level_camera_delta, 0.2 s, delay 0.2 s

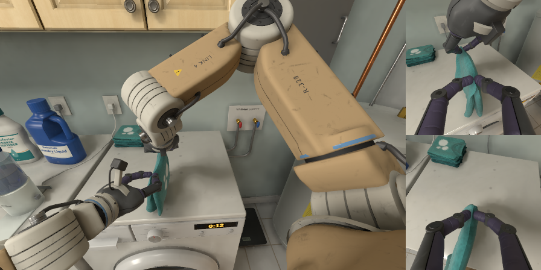R -133 324 432, -21 74 64, 96 3 28, 2, tips 0 -11 144, 0 7 144. L -139 324 315, 25 38 89, 96 4 -28, 0, tips 0 9 144, 0 -7 144. Base. Head -45 31. Camera 499, 0 52 85, 100 0 0

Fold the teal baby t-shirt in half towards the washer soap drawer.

R501487500500501499498t500516492i500479489 L500488501500500498500t500486493i500521489 B500500500
